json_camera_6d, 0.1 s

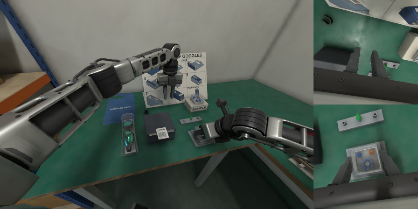R 203 118 453, -12 35 93, 98 -13 17, 57. L 61 -42 544, 2 83 56, 98 -14 17, 25. Base. Head 15 38. Camera 412, 0 -79 -61
{"right": {"position": [0.203, 0.118, 0.453], "rotation": [-0.185, -0.928, 0.325, 0.976, -0.134, 0.172], "gripper": 0.057}, "left": {"position": [0.061, -0.042, 0.544], "rotation": [-0.219, -0.545, 0.809, 0.976, -0.135, 0.173], "gripper": 0.025}, "base": [0.000, 0.000, 0.000], "head": [0.262, 0.662]}

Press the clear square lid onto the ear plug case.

{"right": {"position": [0.203, 0.123, 0.457], "rotation": [-0.184, -0.928, 0.324, 0.976, -0.133, 0.172], "gripper": 0.051}, "left": {"position": [0.061, -0.042, 0.544], "rotation": [-0.219, -0.545, 0.810, 0.976, -0.135, 0.173], "gripper": 0.025}, "base": [0.000, 0.000, 0.000], "head": [0.262, 0.662]}
